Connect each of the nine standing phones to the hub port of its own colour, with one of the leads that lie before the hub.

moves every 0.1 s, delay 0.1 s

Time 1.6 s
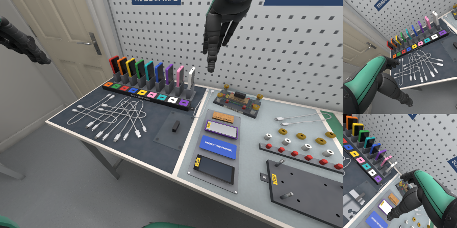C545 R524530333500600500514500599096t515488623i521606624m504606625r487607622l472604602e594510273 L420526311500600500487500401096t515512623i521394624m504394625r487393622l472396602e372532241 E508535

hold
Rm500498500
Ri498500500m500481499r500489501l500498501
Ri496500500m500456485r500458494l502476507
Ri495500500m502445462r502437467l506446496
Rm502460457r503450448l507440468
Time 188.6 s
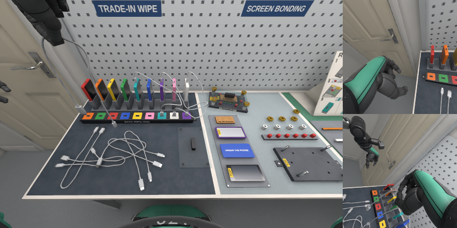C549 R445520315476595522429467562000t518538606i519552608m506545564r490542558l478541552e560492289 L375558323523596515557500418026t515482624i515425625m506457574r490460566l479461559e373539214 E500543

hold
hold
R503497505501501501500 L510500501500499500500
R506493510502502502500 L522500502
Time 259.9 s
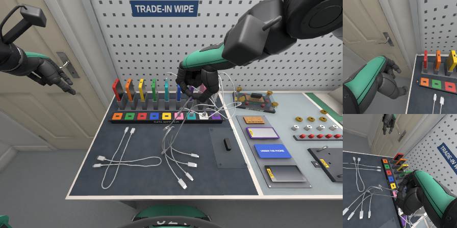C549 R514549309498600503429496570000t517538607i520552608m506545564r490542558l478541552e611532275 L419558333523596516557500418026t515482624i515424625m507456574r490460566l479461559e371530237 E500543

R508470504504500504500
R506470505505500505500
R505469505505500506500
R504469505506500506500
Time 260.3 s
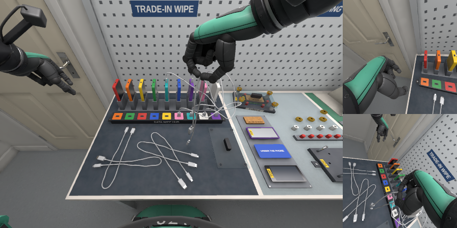C549 R517537311492599508429488570000t517538607i520552608m506545564r490542558l478541552e612529273 L419558333523596516557500418026t515482624i515424625m507456574r490460566l479461559e371530237 E500543

R503470506507500507500
R501470507507500507500
R499471508507500507500e501494498
R498472508507500507500
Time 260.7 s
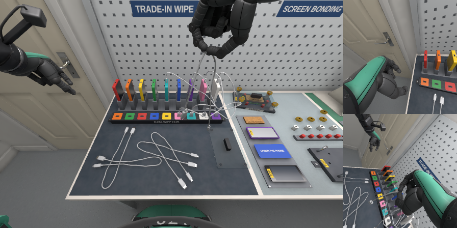C549 R517524313483597517431476568000t517538607i520552608m506545564r490542558l478541552e613528272 L419558333523596516557500418026t515482624i515424625m507456574r490460566l479461559e371530237 E500543

R498476508506500507500
R499481506505500506500
R499486504504500504500
R500492503
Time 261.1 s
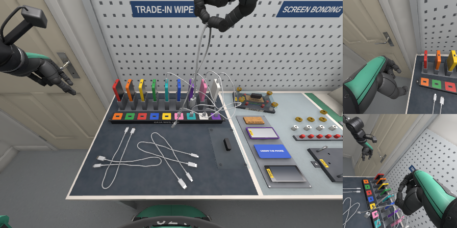C549 R516514317474593525434464565000t517538607i520552608m506545564r490542558l478541552e613526272 L419558333523596516557500418026t515482624i515424625m507456574r490460566l479461559e371530237 E500543

R500497501501500501500
hold
hold
hold
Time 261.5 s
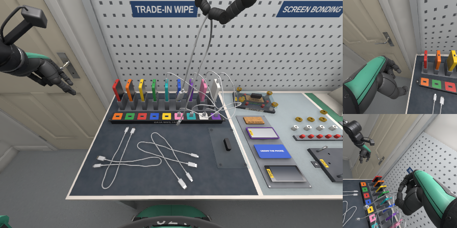C549 R516512318472592527434461565000t517538607i520552608m506545564r490542558l478541552e613526272 L419558333523596516557500418026t515482624i515424625m507456574r490460566l479461559e371530237 E500543

hold
hold
hold
hold
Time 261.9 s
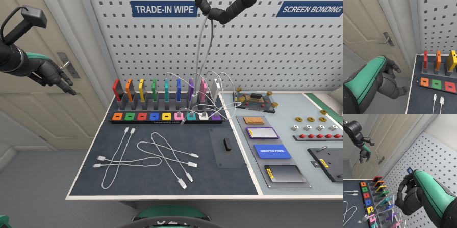C549 R516513318472592528434461565000t517538607i520552608m506545564r490542558l478541552e613526272 L419558333523596516557500418026t515482624i515424625m507456574r490460566l479461559e371530237 E500543

hold
hold
hold
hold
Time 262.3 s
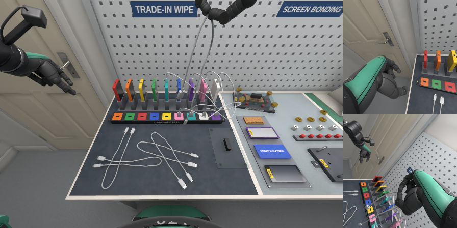C549 R516513318472592527434461565000t517538607i520552608m506545564r490542558l478541552e613526272 L419558333523596516557500418026t515482624i515424625m507456574r490460566l479461559e371530237 E500543

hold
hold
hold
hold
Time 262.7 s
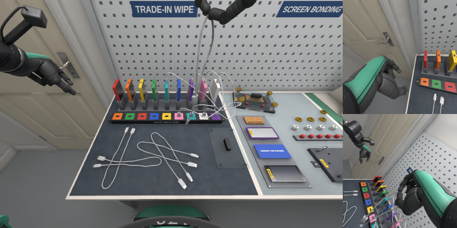C549 R516513318472592527434461565000t517538607i520552608m506545564r490542558l478541552e613526272 L419558333523596516557500418026t515482624i515424625m507456574r490460566l479461559e371530237 E500543

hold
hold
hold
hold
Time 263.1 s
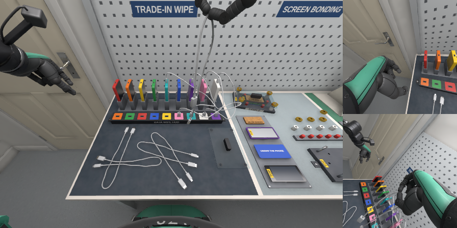C549 R516513318472592527434461565000t517538607i520552608m506545564r490542558l478541552e613526272 L419558333523596516557500418026t515482624i515424625m507456574r490460566l479461559e371530237 E500543

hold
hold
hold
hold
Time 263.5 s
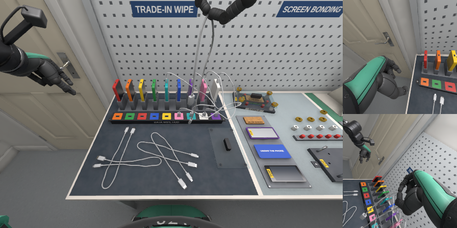C549 R516513318472592527434461565000t517538607i520552608m506545564r490542558l478541552e613526272 L419558333523596516557500418026t515482624i515424625m507456574r490460566l479461559e371530237 E500543

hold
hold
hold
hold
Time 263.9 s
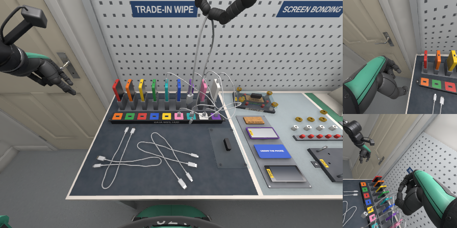C549 R516513318472592527434461565000t517538607i520552608m506545564r490542558l478541552e613526272 L419558333523596516557500418026t515482624i515424625m507456574r490460566l479461559e371530237 E500543

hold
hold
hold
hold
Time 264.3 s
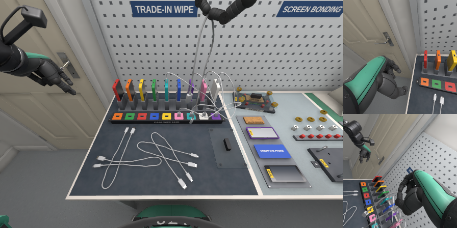C549 R516513318472592527434461565000t517538607i520552608m506545564r490542558l478541552e613526272 L419558333523596516557500418026t515482624i515424625m507456574r490460566l479461559e371530237 E500543

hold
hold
R495498503
R489497506
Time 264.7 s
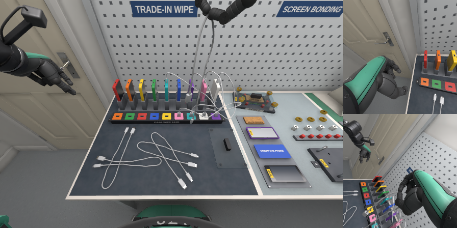C549 R516513318472592527434461565000t517538607i520552608m506545564r490542558l478541552e613526272 L419558333523596516557500418026t515482624i515424625m507456574r490460566l479461559e371530237 E500543

R481495510501501501500
R475493513502501502500
R468491517503501502500
R463490519503502502500
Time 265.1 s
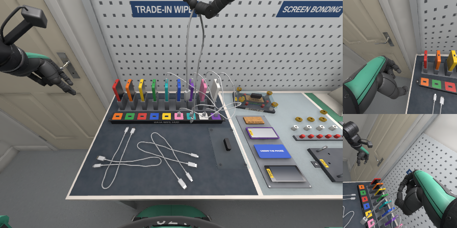C549 R509511322471591529435460565000t517538607i520552608m506545564r490542558l478541552e608525278 L419558333523596516557500418026t515482624i515424625m507456574r490460566l479461559e371530237 E500543

R460489521503502503500
R460488521503502503500e468487521
R460488521503502503500e466487519
R460488521503502503500e466488517
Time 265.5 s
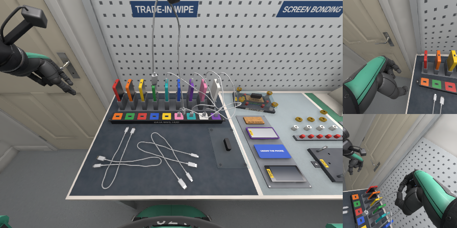C549 R494506330470590533438456565000t517538607i520552608m506545564r490542558l478541552e595520288 L419558333523596516557500418026t515482624i515424625m507456574r490460566l479461559e371530237 E500543

R460489521503502503500e464490515
R460489521503502503500e463490513
R460488521503502503500e465490510
R461489522503502503500e464490508 L502500500
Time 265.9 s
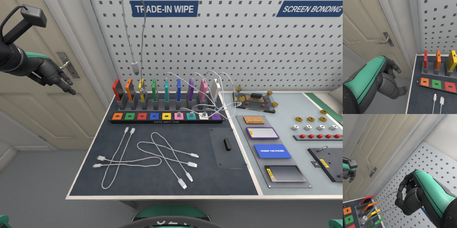C549 R478502339468587537441451565000t517538607i520552608m506545564r490542558l478541552e580515295 L419558333523596516557500418026t515482624i515424625m507456574r490460566l479461559e371530237 E500543

R462489521503502503500 L511501500500499500500
R464490519503501503500 L523502499500498500500
R469491517503501503500 L535504499500497500500
R474492515 L542505500500496500500
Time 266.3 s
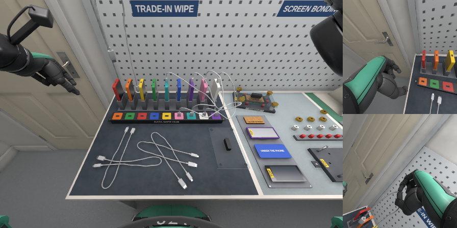C549 R462497348466585540444447564000t517538607i520552608m506545564r490542558l478541552e565511297 L424559332522596516558500419026t515482624i515424625m507456574r490460566l479461559e372529240 E500543

R479493513502501502500 L541505500500496500500
R483494510502501502500 L535504499500496500500
R487496507 L525503499
R491497504501501501500 L517502499
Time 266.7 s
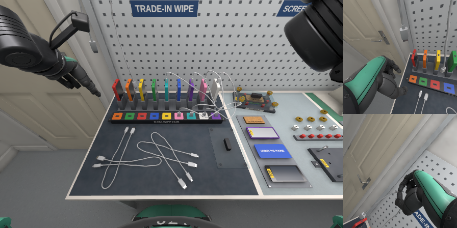C549 R453495354465583543446445564000t517538607i520552608m506545564r490542558l478541552e555509297 L439561332521596518563500422026t515482624i515424625m507456574r490460566l479461559e376526254 E500543

R495498502 L508501500500499500500
L503500500
hold
hold
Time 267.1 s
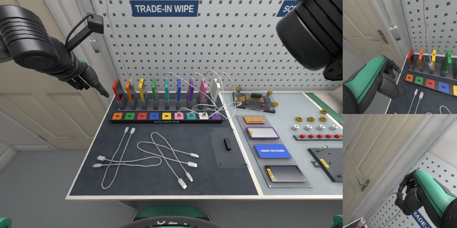C549 R450494355465583544447444564000t517538607i520552608m506545564r490542558l478541552e552509297 L444561332521596518564500423026t515482624i515424625m507456574r490460566l479461559e378526258 E500543

hold
hold
R501500500
hold
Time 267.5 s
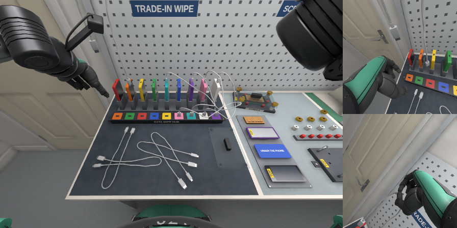C549 R450494355464583544447444564000t517538607i520552608m506545564r490542558l478541552e552509297 L444561332521596518564500423026t515482624i515424625m507456574r490460566l479461559e378526258 E500543

hold
hold
hold
hold
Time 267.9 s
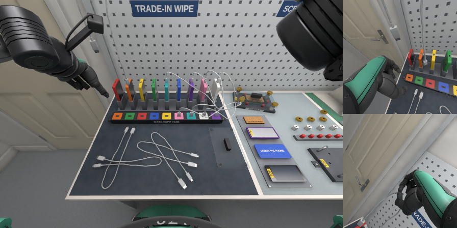C549 R450494355464583544447444564000t517538607i520552608m506545564r490542558l478541552e552509297 L444561332521596518564500423026t515482624i515424625m507456574r490460566l479461559e377526258 E500543

hold
hold
hold
hold
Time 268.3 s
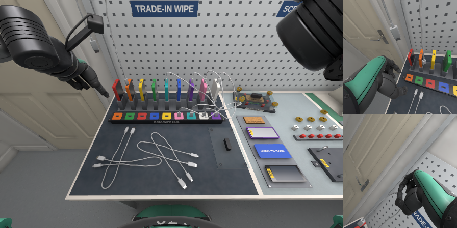C549 R450494355464583544447444564000t517538607i520552608m506545564r490542558l478541552e552509297 L444561332521596518564500423026t515482624i515424625m507456574r490460566l479461559e378526258 E500543

hold
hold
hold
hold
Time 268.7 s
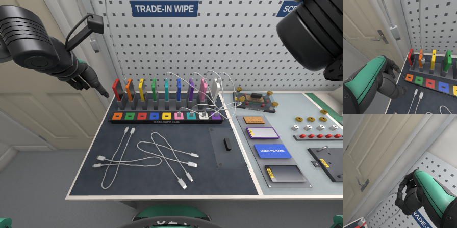C549 R450494355464583544447444564000t517538607i520552608m506545564r490542558l478541552e552509297 L444561332521596518564500423026t515482624i515424625m507456574r490460566l479461559e378526258 E500543

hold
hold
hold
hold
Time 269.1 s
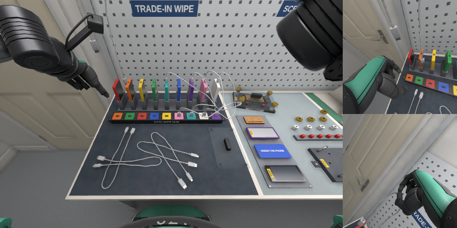C549 R450494355464583544447444564000t517538607i520552608m506545564r490542558l478541552e552509297 L444561332521596518564500423026t515482624i515424625m507456574r490460566l479461559e378526258 E500543

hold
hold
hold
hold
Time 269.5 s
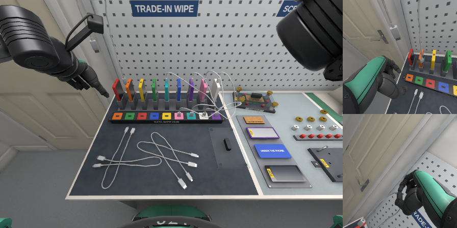C549 R450494355464583544447444564000t517538607i520552608m506545564r490542558l478541552e552509297 L444561332521596518564500423026t515482624i515424625m507456574r490460566l479461559e378526258 E500543

L504500507501499501500e504496509
L508501516502498502500e509494518
L512502526503497502500e515493526
L514504531503496503500e518495530
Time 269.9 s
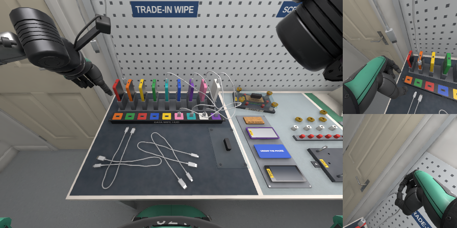C549 R450494355464583544447444564000t517538607i520552608m506545564r490542558l478541552e553509298 L446562337519596520565503424026t515482624i515424625m507456574r490460566l479461559e379525262 E500543

L515503531503496503500e521495531
L514503527503497502500t501496500i500503500
L511501522503498501500t501494500i500505500
L509499517t500494500i500505500
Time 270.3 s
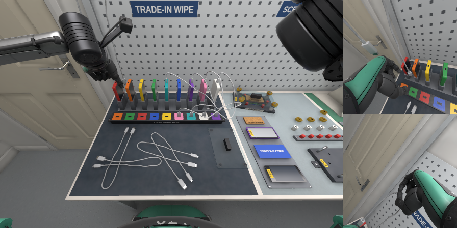C549 R450495355464583544447444564000t517538607i520552608m506545564r490542558l478541552e552509297 L452564349515596524569507428023t515480624i515426625m507456574r490460566l479461559e387523273 E500543

L507498512t500499500i500501500
L505499509t500495499i500505499m500500499r500500499
Lt500499500i500502500m499500500r500499500
Lt500498500i500503500r500500499
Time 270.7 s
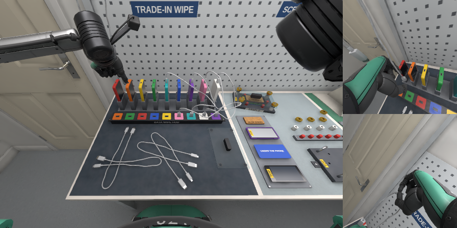C549 R450495355464583544447444564000t517538607i520552608m506545564r490542558l478541552e552509297 L454563354515596525569508428016t515474624i515431625m507456574r490460566l479461559e391523278 E500543

Lt500494499i500506499m500500498r500500498l500500499
Lt500501500i500501500m500500501r500500501l500500501
Lt500499500i500501500m500500501r500500501l500500501
L501499501t500499500i500501500m500500501r500500501
L502498501t500493499i500506499m500500498r500500497l500500498
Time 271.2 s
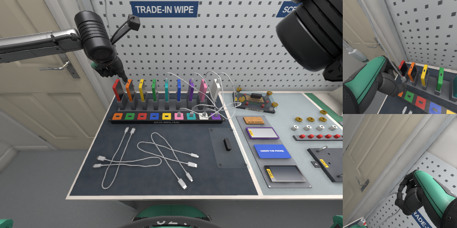C549 R450495355464583544447444564000t517538607i520552608m506545564r490542558l478541552e553509297 L454563354515596525569508428013t515473624i516433625m506457574r490460566l479461560e391523278 E500543

Lt500497500i500503500m500500501r500500499l501500500
Lt500498501i500503501m500500501r500500501
L500499500t500499501i500502501l500500501
Lt500497500i500504500r500500501
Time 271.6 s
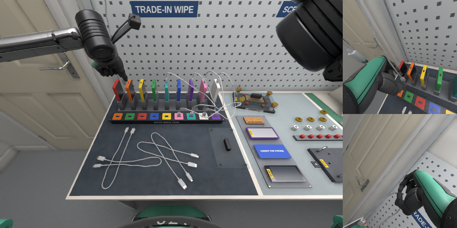C549 R450495355464583544447444564000t517538607i520552608m506545564r490542558l478541552e552509297 L455563354515596525569508428006t515468624i516437625m506457574r490460565l479461559e391523278 E500543

Lt499495500i500506500
Li500506500
Lt500496500i501506500
Lt500495500i501506500
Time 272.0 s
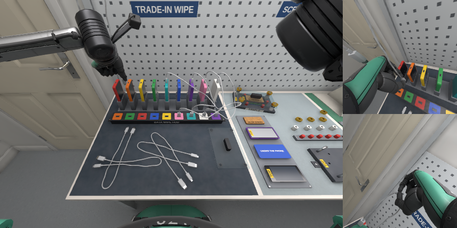C549 R450495355464583544447444564000t517538607i520552608m506545564r490542558l478541552e553509297 L455563354515596525569508428000t515464624i516443626m506457574r490460566l478461560e391523278 E500543

Lt500495500i501506499
Lt500495500i501506499
Lt500493499i501506498
Lt500492499i501507498
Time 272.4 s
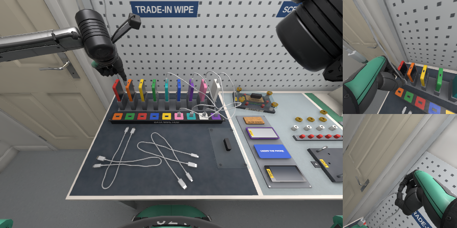C549 R450495355464583544447444564000t517538607i520552608m506545564r490542558l478541552e553509297 L455563354515596525569508428000t515462625i516446626m506457574r490460566l478461560e391523279 E500543

Lt500494498i500505498
Lt501489496i502510497m500500498r500500498l501500499
Lt501485495i502515495m500500497r500500497l501500497
Lt501484494m500500497r500500497
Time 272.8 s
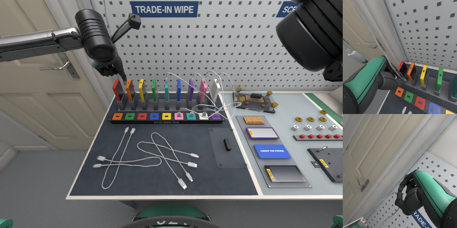C549 R450495355464583544447444564000t517538607i520552608m506545564r490542558l478541552e553509297 L455563354515596525569508428000t515462626i517448626m506457574r490460566l479461560e391523278 E500543

Lm500500497r500500497l501500497
Li503515495m500500497r500500497
Lm500500497r500500497l501500498
Lm500500497r500500497l500500498
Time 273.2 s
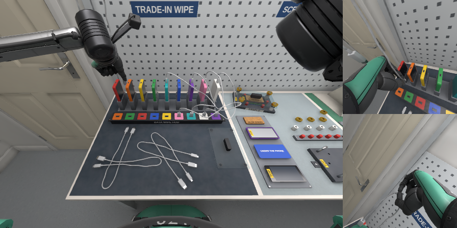C549 R450495355464583544447444564000t517538607i520552608m506545564r490542558l478541552e552509297 L455563354515596525569508428000t515462625i517448626m506457570r490460562l479461556e391523278 E500543

Lt500483495m500500497l500500498
Lm500500497r500499497l500500498
Lm500500497l500499498
Lt500483494i500515494
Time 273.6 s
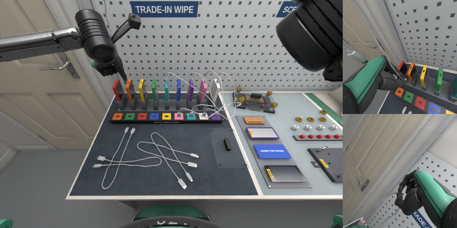C549 R450495355464583544447444564000t517538607i520552608m506545564r490542558l478541552e553509297 L455563354515596525569508428000t516462626i519448626m506457566r490460559l479461553e391523278 E500543

R499500501 Lm500499498r499499499l500499499
R493505504498499498500 Ll500499499
R485510509496498496500 Lm500499499r500499499
R477512514494497494500e468488493 L500500502499498500500r500499499l500499499
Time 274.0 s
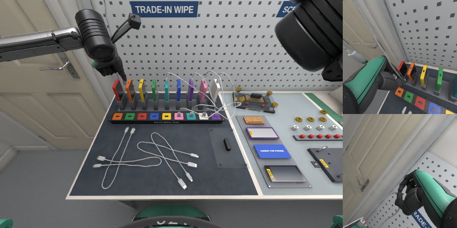C549 R449495356465583543446445564000t517538607i520552608m506545564r490542558l478541552e551509297 L455563354515596525569508428000t515461625i516447626m506456563r490459557l478459552e391523279 E500543

R473511517492496492500e458482486 L501500504499496499500r500498499
R479511515491495490500e456482482 L502499506499493499500
R489515510490494490500e461488483 L503499507498491498500
R503521503491495491500e483494492 L505499510497488498500
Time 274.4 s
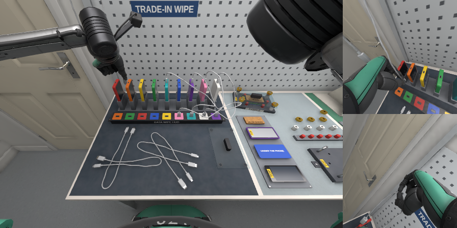C549 R441500361472591531437458566000t517538607i520552608m506545564r490542558l478541552e536504293 L455563355515596525573507432000t515461625i516447626m506455563r490457556l478458551e394522280 E500543

R512527499492496492500e501499501 L507500512497486497500
R516527497493496492500e511500504 L507501514497484497500
R514525497493496493500e510499502 L507502515496482497500
R510521497494497494500e506499501 L506504516496481497500
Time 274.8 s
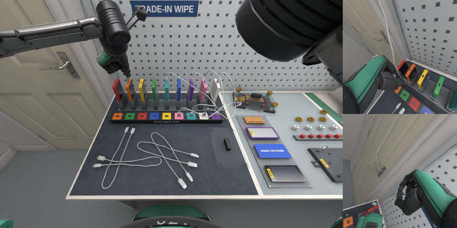C549 R444510361482597518429474566000t517538607i520552608m506545564r490542558l478541552e533502291 L457563360514596523585501447000t515461625i516447626m506455563r490457556l478458551e401521287 E500543

R508517497495498496500e505499502 L506506516496482496500
R506512498497498497500 L506507516497482496500
R505508498498499498500 L506508515497482497500
R503504499 L506508514497483497500
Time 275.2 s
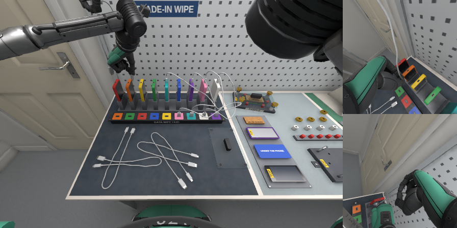C549 R448518360487599511425483564000t517538607i520552608m506545564r490542558l478541552e536502292 L460566366513597521595494470000t515461625i516447626m506455563r490457556l478458551e412522294 E500543

R501501500499500499500 L506507514497484497500e528501511
L505506513497485497500
R499500499 L504504511497487498500
L503504508498490498500
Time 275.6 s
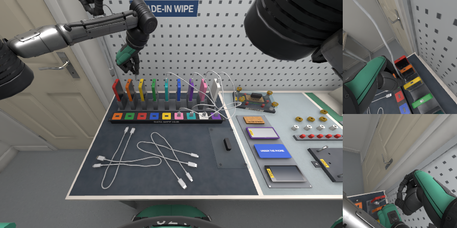C549 R448519360489599509425485564000t517538607i520552608m506545564r490542558l478541552e535503292 L462569372512597519599489494000t515461625i516447626m506455563r490457556l478458551e424523298 E500543

L503503507499492498500
L503502505499494499500
L502502503499496499500
L501501502
